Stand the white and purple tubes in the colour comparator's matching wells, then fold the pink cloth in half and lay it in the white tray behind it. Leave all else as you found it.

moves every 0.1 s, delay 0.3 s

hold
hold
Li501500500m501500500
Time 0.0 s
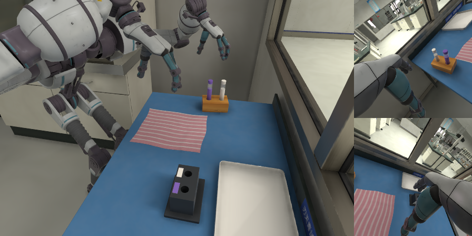C535 R484577413500600500584500446119t521486652i530630654m506630655e378558354 L542599534501600500416500555119t522514652i530370654m506370654e501609641

Li503500500m502500500
Li503500500m503500500
Li503500500
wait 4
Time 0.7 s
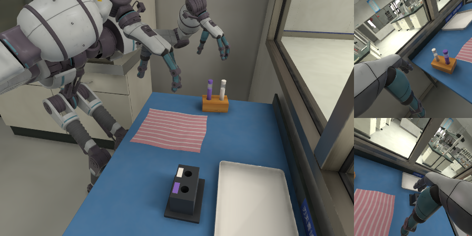C535 R484577413500600500584500446119t521486652i530630654m506630655e378558354 L542599534501600500416500555119t522514652i533371654m509370654e501609641

hold
Ri501500500m501500500
Ri503500500m502500500
Rm503500500
Ri503501500
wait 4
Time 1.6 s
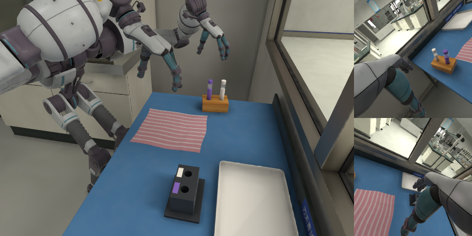C535 R484577413500600500584500446119t521486652i533630654m509630655e378558354 L542599534501600500416500555119t522514652i534371654m509370654e501609641

B500499500
B500496501
B500492503
B500488505
B500485506
B500481507
B500478509
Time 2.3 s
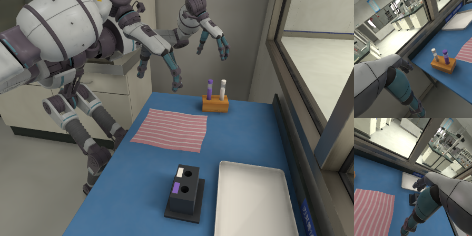C535 R484577412500600499584500446119t521486652i534630654m509630655e378558353 L541599534500600500416500554119t522514652i534371654m509370654e500609641

B500474510
B501471511
B501468512
B501466513
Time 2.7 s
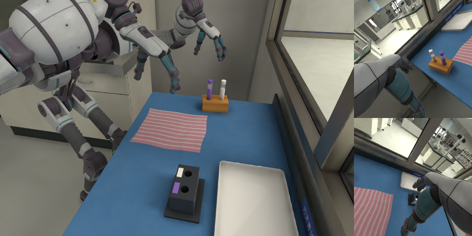C535 R482577409500600499585500448119t521486652i534630654m509630655e378558347 L537599531500600500415500553119t522514652i534371654m509370654e493609637

B500464514
B500463515
B501461515
B501460515
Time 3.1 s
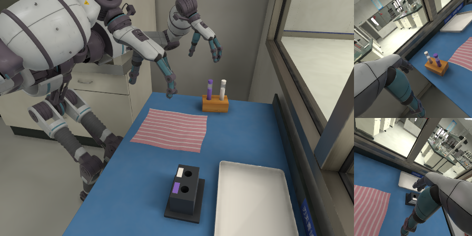C535 R480577401500600499587500451119t521486652i534630654m509630655e377558336 L530599525500600500413500550119t522514652i534371654m509370654e483609630

B501460516
B500460516
B501459516
B501460515
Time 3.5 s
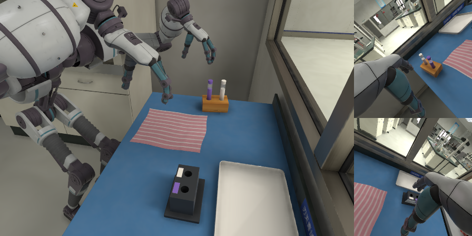C535 R476577393500600499589500454119t521486652i534630654m509630655e377558323 L521599519501600500411501546119t522514652i534371654m509370654e470609622

B501461515
B500463514
B500464514
B500466513
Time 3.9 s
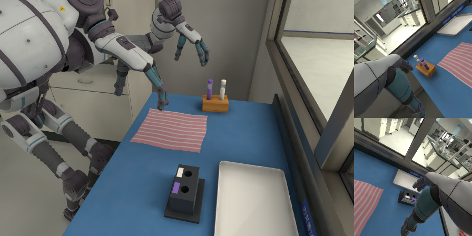C535 R473577384500600499591500459119t521486652i534630654m509630655e378558309 L513598512501600500409501542119t522514652i534371654m509370654e457609612

B501468512
B501471511
B500474510
B500478509
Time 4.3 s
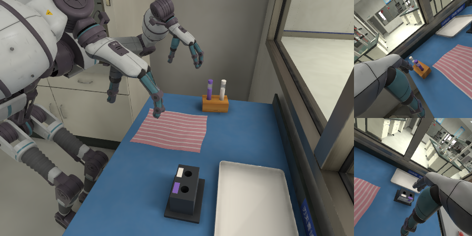C535 R471577375500600499593500462119t521486652i534630654m509630655e378558297 L505598505501600500407501538119t522514652i534371654m509370654e445609603

B500481508
B500485506
B500488504
B500492503
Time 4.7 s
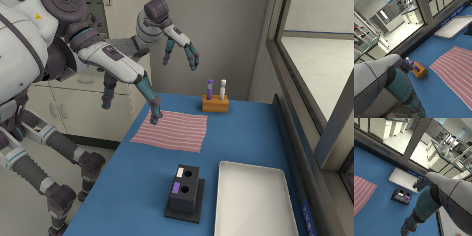C535 R470577369500600500594500465119t521486652i534630654m509630655e379558288 L500599499501600500406500535119t522514652i534371654m509370654e437609596

hold
hold
hold
hold
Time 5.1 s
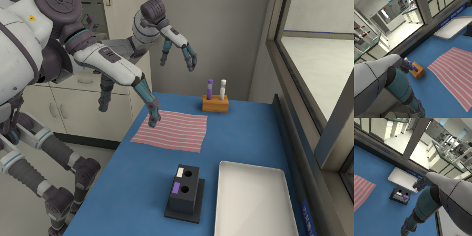C535 R469577366500600500594500466119t521486652i534630654m509630655e380558284 L498599497501600500406500534119t522514652i534371654m509370654e433609592

hold
R497500496 L502500499500498500500t500499500i500503501m500501500
R494500492 L506500498500496500500t500496501i500507501m500504500
R488500486 L511500497500492500500t500493501i500510501m500508500
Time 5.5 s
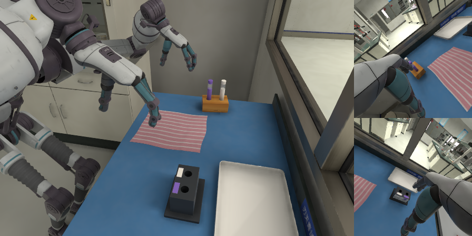C535 R469577366500600499594500466119t521486652i534630654m509630655e380558284 L498599497500600500406500534119t522514652i534371654m509370654e433609592

R483500478 L517500495500489500500t500491501i500510500m500510500
R477500470 L522500493500485500500t500490501i500510500m500511500
R473501464e454511486 L526500491501482500500t500490500i500510500m500511500e530501478
R470501461e448511487 L528499490501481500500t500489500i500511500m500511500e530494478
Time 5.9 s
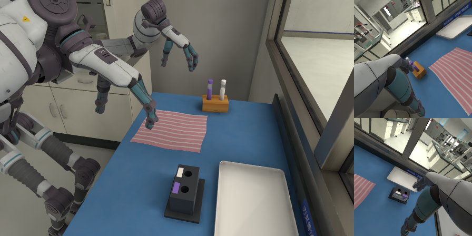C535 R467577363500600499594500466119t521486652i534630654m509630655e376559282 L500599497500600500404500528113t522510653i534378655m509374654e435607591

R469500460e447512489 L528499491501481499500t500489500i500511500m500511500e526489481
R469500461 L528499492501480499500t499489500i500510500m500511500e525488481
R470500463 L529500492501480499500t500489500i500510500m500511500e525487479
R474500468 L529500491501480499500t500490500i500511500m500511500e525486478
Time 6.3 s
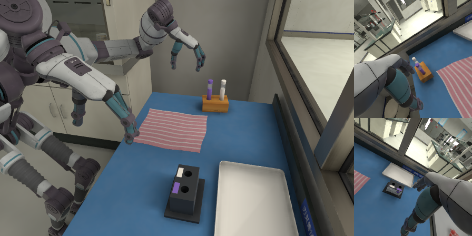C535 R457577349500600499594500466119t521486652i534630654m509630655e358563276 L510599494499600500400499504087t522497653i534391655m509388654e446607584

R480500474 L529501491501480499500t500491500i500505500m500511500e523485479
R487500483 L528501492501481499500t500491500i500505500m500505500e521481480
R492500489 L527501493500482499500t500498500m500504500e516473485
R496500495 L527501493500483499500t500497500e513466488
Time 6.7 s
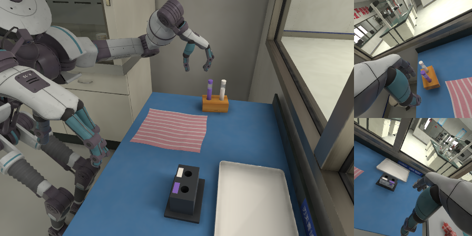C535 R445577333500600500594500467119t521486652i534630654m509630655e338569273 L522598491500600500403500476060t522484653i534405655m509402654e456602575

L526500494500483499500t500499500i500502500e512463487
L525501493500483499500t500492499i499505499m500504499e512465485
L523502493500484499500t500498500i500500499m500501500e512469483
L522503494500485499500i500499500e511473483
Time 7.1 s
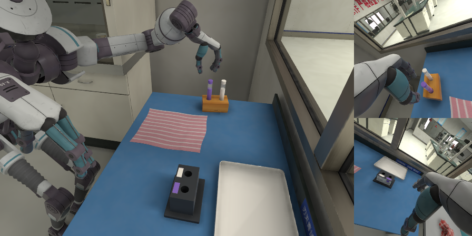C535 R441577328500600500594500467119t521486652i534630654m509630655e331571273 L533599488500600500413500451048t522477654i534409655m509409654e464591568

L521503494500486500500e510475483
L520503495500487499500e510479482
L517503496501488499500e509482483
L513503497501491499500e508487485
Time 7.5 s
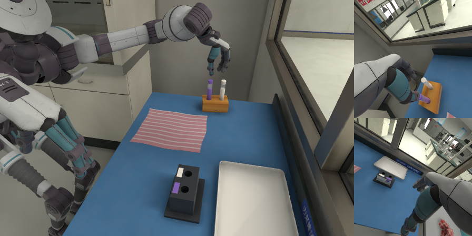C535 R441577328500600500594500466119t521486652i534630654m509630655e331571273 L543600485500600500426500432042t521473653i533411654m509411654e469578562

L509501497500494499500e505491490
L505502498500497500500e502496496
hold
hold
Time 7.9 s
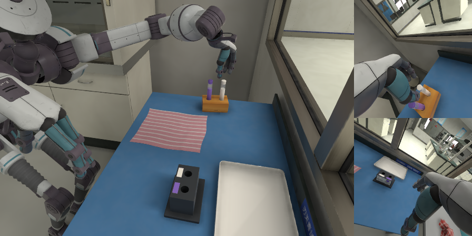C535 R441577328500600500594500466119t521486652i534630654m509630655e331571273 L551601484500600501439500421043t521474653i534410655m509410654e473570555

L499499500500502500500
L500499500500504500500e496494504
L500499500500508500500e493489508
L499500500500511500500
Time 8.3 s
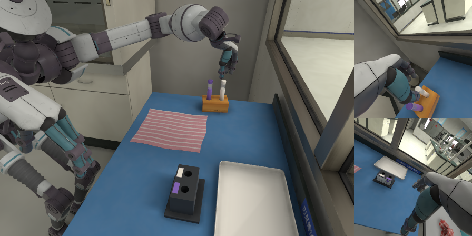C535 R441577328500600500594500466119t521486652i534630654m509630655e331571273 L552601483500600501441500419043t521474653i534410655m509410654e473569554

L499500500499515500500
L500499500499518500500
L500499501499520500500e488501518
L500499500499520500500
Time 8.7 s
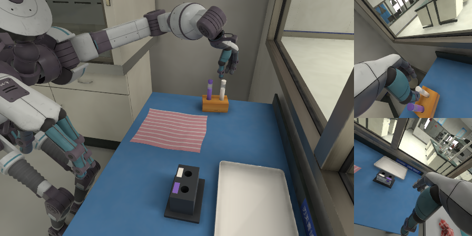C535 R441577328500600500594500466119t521486652i534630654m509630655e331571273 L552601483500600501433501426043t521474653i534410655m509410654e471567556

L500498500499520500500
L500500500500520500500
L500499501499520499500
L500500500499520500500
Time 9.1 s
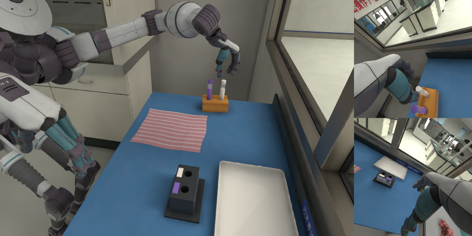C535 R441577328500600500594500467119t521486652i534630654m509630655e331571273 L552601483500600500416500446043t521474653i534410655m509410654e467567563

L499499501499520500500
L500499500499520500500
L500499500499520500500
L500500500499520500500
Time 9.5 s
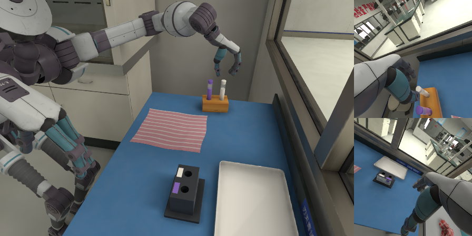C535 R441577328500600500594500467119t521486652i534630654m509630655e331571273 L552601483500600501404500473043t521474653i534410655m509410654e463570569

L500499501499520500500
L500499501499520500500
L500499500499520500500
L500500500499520501500
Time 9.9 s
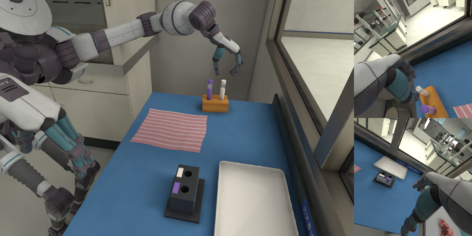C535 R441577328500600500594500466119t521486652i534630654m509630655e331571273 L552600483500600501400500502043t521474653i534410655m509410654e459572573

L500500500499520501500
L501499500499520500500e497500505
L500499500499520500500
L500499500499520500500
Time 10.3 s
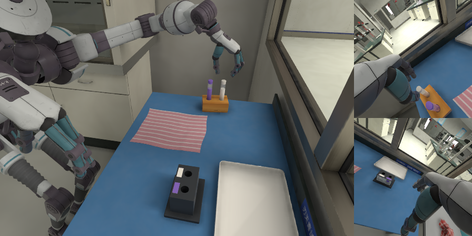C535 R441577328500600500594500466119t521486652i534630654m509630655e331571273 L551600483500600501405500530043t521474653i534410655m509410654e456575576

L500500500500520501500
L501499500500520501500
L500500500499519501500
L500500500499518500500
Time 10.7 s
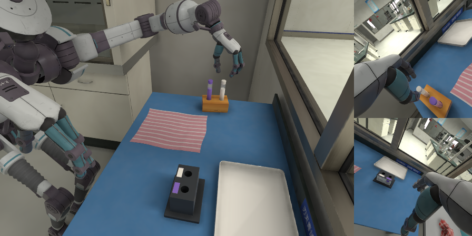C535 R441577328500600500594500466119t521486652i534630654m509630655e331571273 L551599482500600500418500557043t521474653i534410655m509410654e455575577

L500502500500516500500
L500503499500514500500e504499496
L500505499500510501500
L500505500500506501500
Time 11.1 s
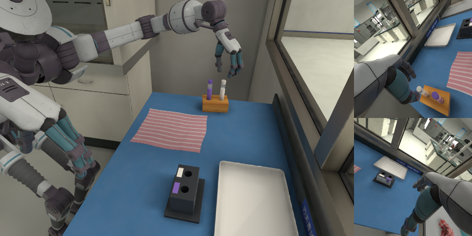C535 R441577328500600500594500466119t521486652i534630654m509630655e331571273 L552599483500600500436500577043t521474653i534410655m509410654e457577576

hold
hold
hold
hold
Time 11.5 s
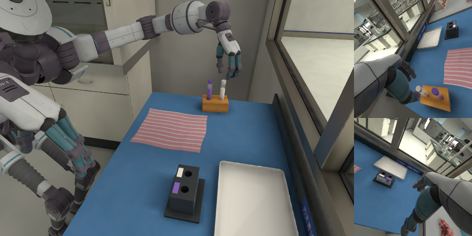C535 R441577328500600500594500466119t521486652i534630654m509630655e331571273 L552601482500600500449500586043t521474653i534410655m509410654e458577575

L500500500500498500500
L500500500500496500500
L500500500500492500500
L499500500500488500500
L500499500500484499500
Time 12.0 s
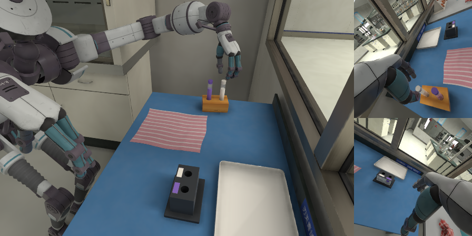C535 R441577328500600500594500466119t521486652i534630654m509630655e331571273 L551601482500600500449500586043t521474653i534410655m509410654e458577575

L500499500500482499500
L499499500500480500500
L499499500500480500500
L499499500500480499500e498495502
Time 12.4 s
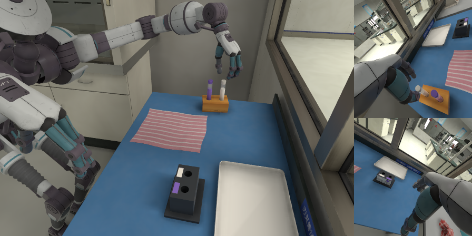C535 R441577328500600500594500466119t521486652i534630654m509630655e331571273 L551601482500600500435500576043t521474653i534410655m509410654e456577576

L500499500501480499500
L500499500501480500500
L500500499500480500500
L500500499500480500500
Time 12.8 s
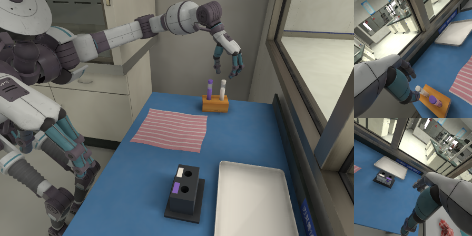C535 R441577328500600500594500466119t521486652i534630654m509630655e331571273 L551601482500600500416500555043t521474653i534410655m509410654e455576578

L499499499501481499500
L499499500501481499500e505492492
L499499500501480500500
L500498499501480500500
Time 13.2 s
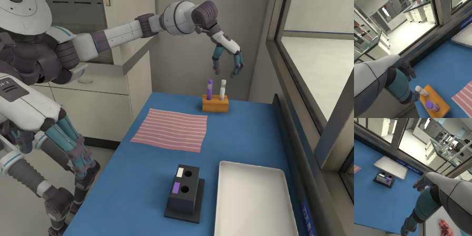C535 R441577328500600500594500466119t521486652i534630654m509630655e331571273 L551601482500600499404500528043t521474653i534410655m509410654e456575576

L500499499501480500500
L500499499501480500500
L499499500501480500500
L499499500501480500500
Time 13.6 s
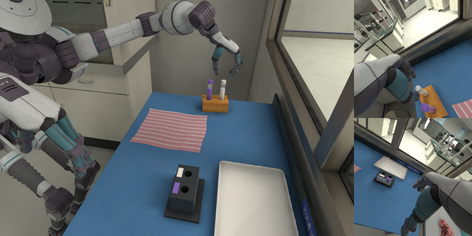C535 R441577328500600500594500466119t521486652i534630654m509630655e331571273 L551600482500600500400500500043t521474653i534410655m509410654e459572573

L500499499500480500500e511494485
L500500499501480500500
L500499499501480500500
L500500500501481501500
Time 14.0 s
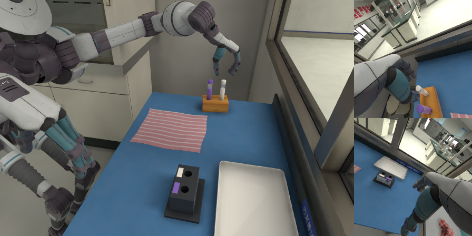C535 R441577328500600500594500466119t521486652i534630654m509630655e331571273 L551600482500600500404500471043t521474653i534410655m509410654e463571569

L500500500501481501500e511494483
L499501500501481500500
L499500499501481500500
L500502499501483501500e508492485
